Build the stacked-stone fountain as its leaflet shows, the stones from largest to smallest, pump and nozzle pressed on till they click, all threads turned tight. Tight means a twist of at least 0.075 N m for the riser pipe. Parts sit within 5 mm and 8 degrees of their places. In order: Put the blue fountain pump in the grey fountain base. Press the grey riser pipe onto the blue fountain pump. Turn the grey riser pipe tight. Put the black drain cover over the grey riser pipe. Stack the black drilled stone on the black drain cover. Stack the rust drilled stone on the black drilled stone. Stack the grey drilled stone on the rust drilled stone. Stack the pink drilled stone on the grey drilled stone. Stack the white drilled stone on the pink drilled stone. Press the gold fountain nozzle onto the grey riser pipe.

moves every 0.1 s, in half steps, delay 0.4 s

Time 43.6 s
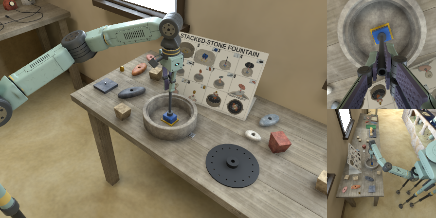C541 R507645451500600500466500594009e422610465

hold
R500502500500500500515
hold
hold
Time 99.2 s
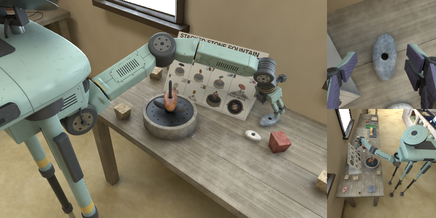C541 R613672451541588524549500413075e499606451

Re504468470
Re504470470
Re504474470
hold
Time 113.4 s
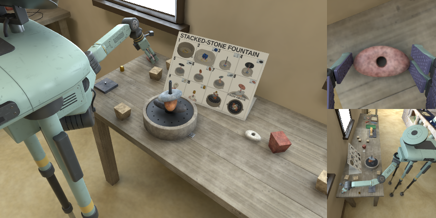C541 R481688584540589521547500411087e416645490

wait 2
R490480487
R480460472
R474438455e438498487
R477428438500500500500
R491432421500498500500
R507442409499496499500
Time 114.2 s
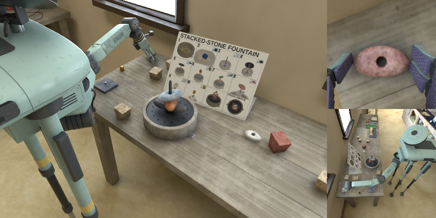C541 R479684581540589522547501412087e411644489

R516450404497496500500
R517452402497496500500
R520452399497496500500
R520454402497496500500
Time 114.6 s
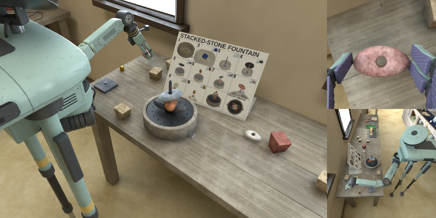C541 R477672567540589523548501412087e396644485

R523452402499496499500
R522454404499496499500
R524454401499496501500
R526456402499496501500
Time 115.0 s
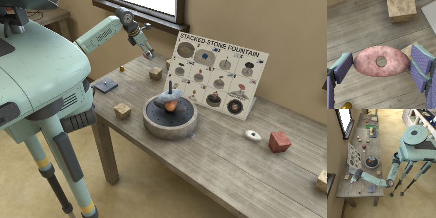C541 R481662546539589524552501414087e388641482

R527454401497496500500e507474504
R526456402497496500500
R527458404500496500500
R531456402500496500500
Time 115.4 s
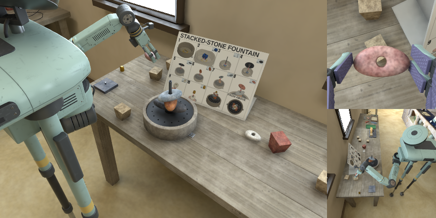C541 R486651522538589526555501417087e386636481

R531456402497496500500
R530458403497496500500
R530458403500496500500
R530458401500496500500
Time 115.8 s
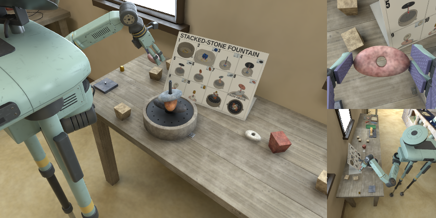C541 R491642503537589527558501418087e389628482

R533462398
R531470399499498499500e561446504
R531486402
R531500405
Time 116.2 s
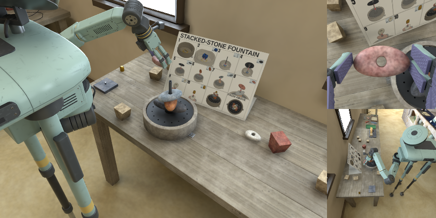C541 R498633483536589529561501421087e397615484

R525506423
R516508443
R510506470
hold
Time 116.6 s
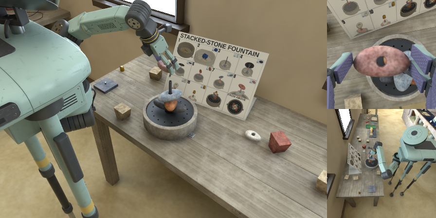C541 R504629461536589529562501422087e410604484

hold
hold
R497510500500498500500
R497524500
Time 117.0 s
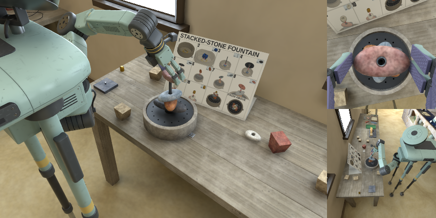C541 R508630451536589529562500421087e415600483

R497534500
R497538500499500501500
R500546500
R500554500500500500500
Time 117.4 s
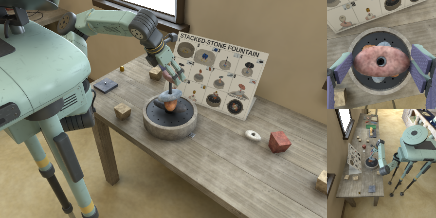C541 R507632451536589529563500422087e414601484

R499544499
R499528499
R500514500
R500504500
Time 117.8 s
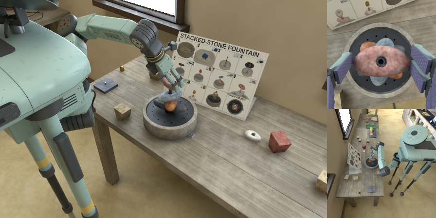C541 R507642451535589528563500422087e413605485

hold
hold
R500500500500500500522
hold
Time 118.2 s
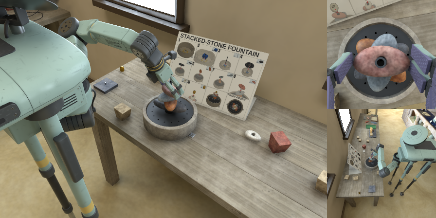C541 R507647451535589528563500422087e413607486

hold
hold
hold
hold
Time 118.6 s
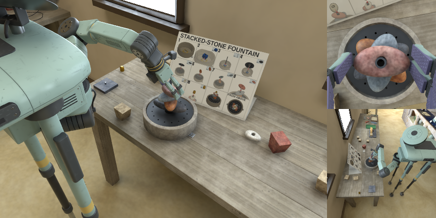C541 R507647451535589528563500422094e413607486

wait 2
R500478500e506498500
R504454499500502500460
R521438496500510500460
R538436492501518501460
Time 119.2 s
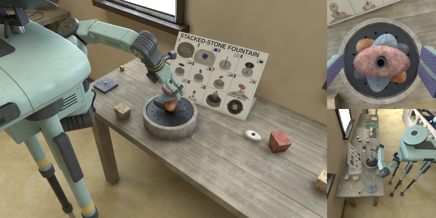C541 R507647451535589528563500422109e413607486

R555464487500526503462
R568502485499532501500
R575524484500536500500
R575530484500534500500
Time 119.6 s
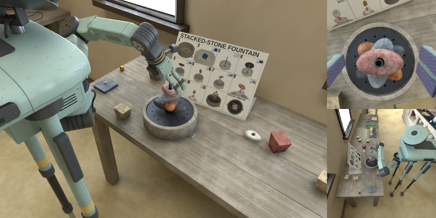C541 R510637450537589527558500419100e418603485

R575532481499534499500
R576538482499536499500
R575542484500536500500
R573542482500536500500
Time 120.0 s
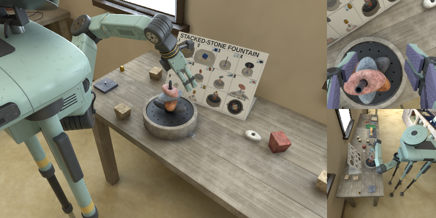C541 R525637447540590517537501407066e430606487

R572542484500536497500e555544501
R572544484499534499500e558546498
R573546482500534500500e559540494
R573544482500536500500e562538488
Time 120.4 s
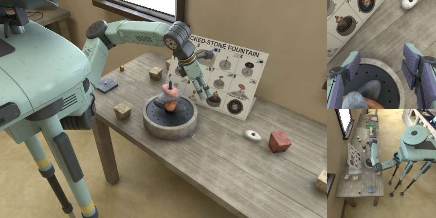C541 R541645443543590505512500401066e444613488

R572544484500536500500
R575544484501534499500
R572544484501534499500
R565540485500532500500
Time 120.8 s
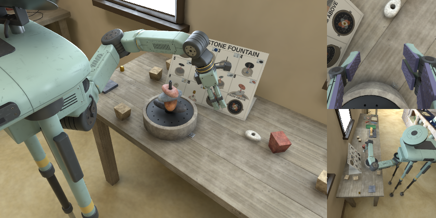C541 R559656439541591492482500402066e457622486

R552532487499524499500
R537522491500516497500
R517512497501508499500
hold
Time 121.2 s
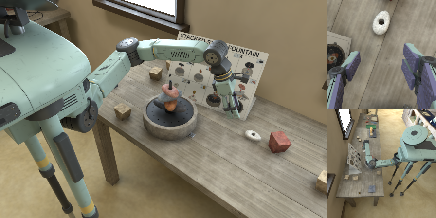C541 R575665435537591482457500410066e471629481

hold
R500500500
hold
Re493470501
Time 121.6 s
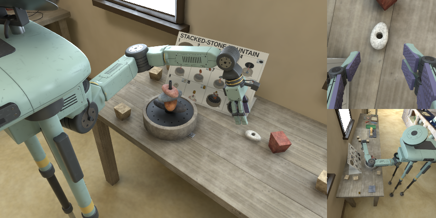C541 R580668434536591479450500413066e475631479

Re489438500
Re489420494
Re487420490
Re490422485
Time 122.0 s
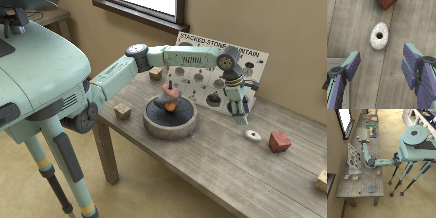C541 R580668434536591479450500413066e474628479

Re494428480
Re495430476
Re497430472
Re500438469
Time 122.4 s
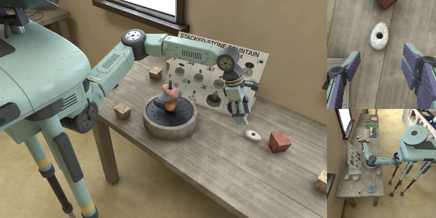C541 R580668434536591479450500413066e472611477

Re501444467
hold
Re500488492
hold
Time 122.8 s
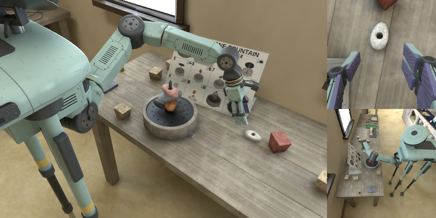C541 R580668434537591479450500413066e472596471

hold
R501502499500502500500
R511512497500506500500e514526508
R525524494500512500500e527554515
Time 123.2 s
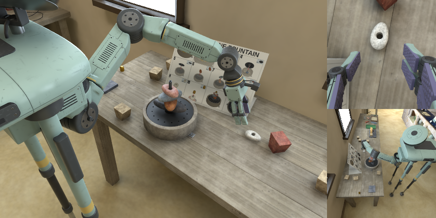C541 R580668434537591479450500413066e472592468

R538538492500518500500e540576514
R544548490500520500500e547580504
R535542493500516500500
R523528494500512500500
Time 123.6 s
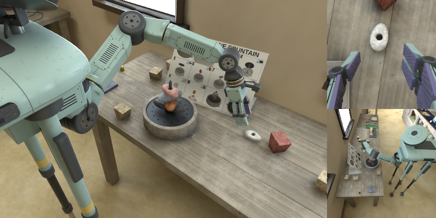C541 R582670434535591478446500416066e475598470

R511514497
hold
hold
hold
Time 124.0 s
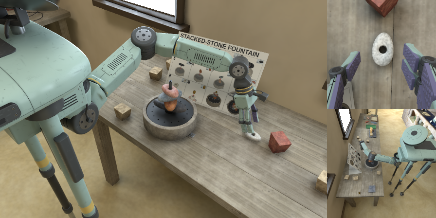C541 R590679432532591473436499423066e483611470

R506516489501504499500
R512530479501506499500
R511536483
R504532493499502499500
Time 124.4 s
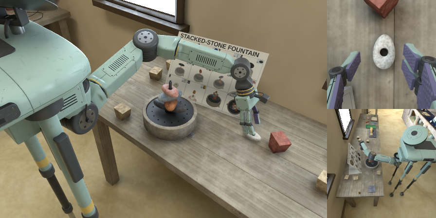C541 R590680432532591473435500424066e484611469

R500518500
R499506501
hold
R500500500500500500460
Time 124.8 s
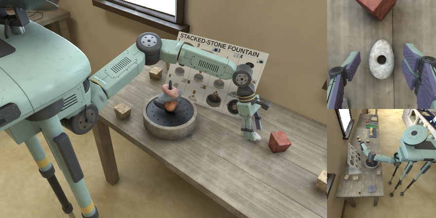C541 R592686428532591472433500426066e487615468

R500500500500500500460
R500500500500500500460
R500500500500500500460
R500500500500500500460
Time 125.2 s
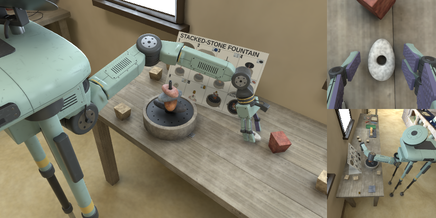C541 R592687429532590472433500426064e486616469

R500500500500500500460
R500500500500500500490
R500500500500500500490
R500500500500500500490
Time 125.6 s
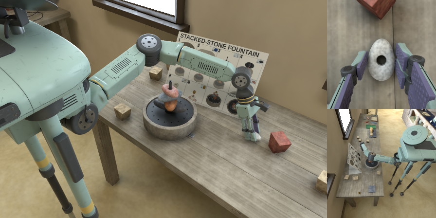C541 R592687429532590472433500426043e486616469

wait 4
R500476500
R499450501
R489426503500494500500
R475412506500484500500
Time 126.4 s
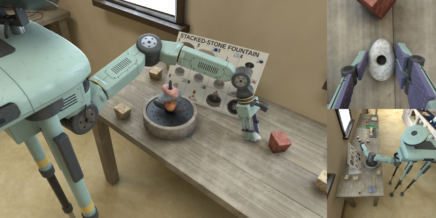C541 R592687429532590472433500426043e486616469

R448420513501468501500e439442522
R427432518500456500500e420456536
R418442521500452500500e416476541
R414446522499448501500e416486538
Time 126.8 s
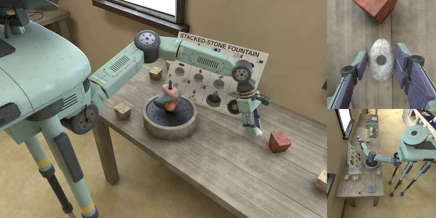C541 R590675429533590473436501423043e482607469

R413446524499446501500e424494532
R413446524499446501500e431502528
R414446522499448501500e442512525
R414446522499448501500e452522523
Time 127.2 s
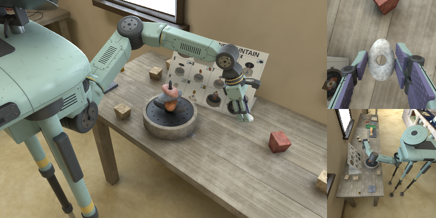C541 R572659434541590488469501405043e464600477

R414448522499446501500e461520517
R414448522500446503500e466510512
R413448524500446503500e465496505
R410448524501444501500e453472496
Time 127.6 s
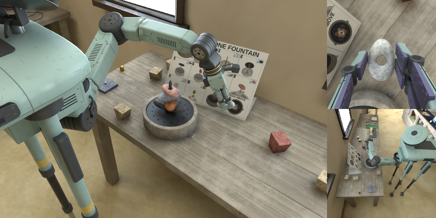C541 R553647438543590504509500400043e449602483

R410452524501444501500
R407456524499444501500
R407464524499444501500
R410472524499446501500
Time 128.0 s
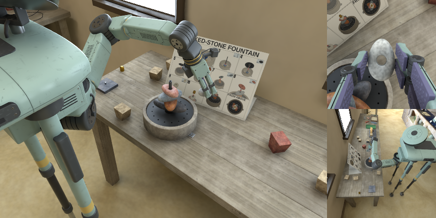C541 R536637443539590518543500410043e440601484

R429492518499456501500
R451508513499470501500
R476510507500484503500
R493504501
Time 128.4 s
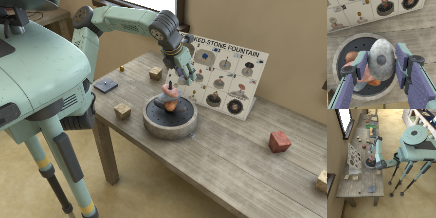C541 R513628448527590534579499438043e426592480

hold
hold
R503510503
R504520504499500501500
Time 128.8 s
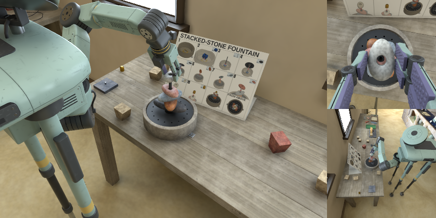C541 R507629450521590537587500451043e421590479

R503526503
R500526500e502516510
R499530499
R500532500
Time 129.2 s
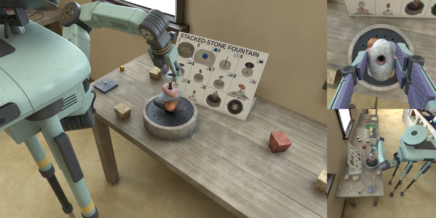C541 R507630450521590537587500451043e422590479

R500528500
R500520500
R500510500
R499504499
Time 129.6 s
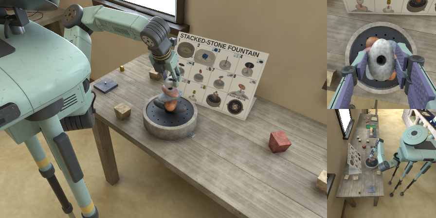C541 R507637451521591537587500451043e422593481

hold
hold
R500502500500500500523
hold
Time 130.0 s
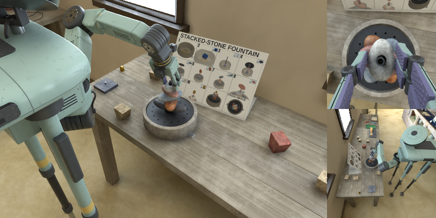C541 R507641451521591537587500451043e422594481

hold
hold
hold
hold
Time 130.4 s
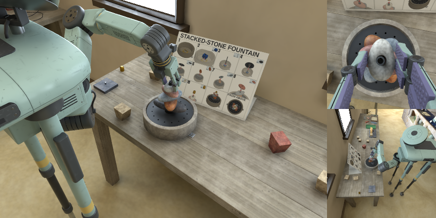C541 R507641450521591537587500451044e422594481

hold
hold
R501474501
R497450506500500500484
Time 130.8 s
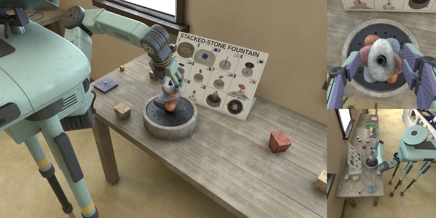C541 R507641450521591537587500451066e422594481

R482444527500494500500
R465450556500486500500
R451470578501478499500
R444496585501476499500e432528501
R442514588503474500500e432536501
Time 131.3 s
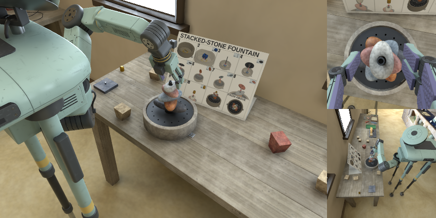C541 R507634451521591537587500451063e419592480

R442524588503474500500
R444534585503476500500
R446540584503476500500
R447544583501476501500
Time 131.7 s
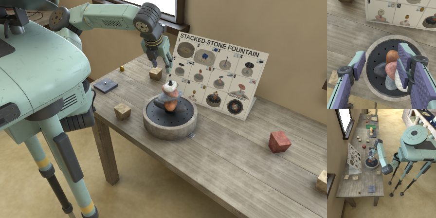C541 R496629469515590540594499466050e404598480

R446546584501476501500e445504474
R446546584503478500500e446498469
R447542580504478499500
R447544583503476500500
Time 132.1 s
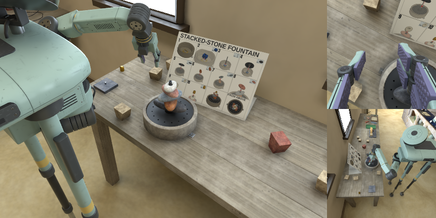C541 R483637487508590543599500483050e391605478

R447546583503476500500
R446546581504478501500
R447544580504478501500
R447546583503476500500
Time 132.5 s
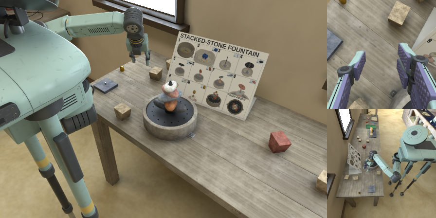C541 R470648508499589545600500503050e382607473

R447546583503478500500
R447544583503478500500
R447546583503478500500
R451554578503478500500
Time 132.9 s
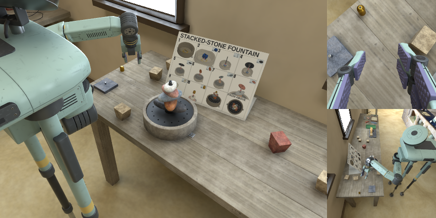C541 R459657523491589545598500519050e378613472

R458560568504480501500
R469554551504486501500
R482538533501492501500
R493520516
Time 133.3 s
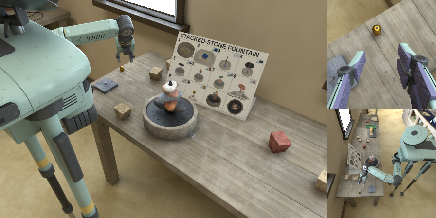C541 R446668543483588544593500537050e377618473

hold
hold
hold
R500510511503500500500
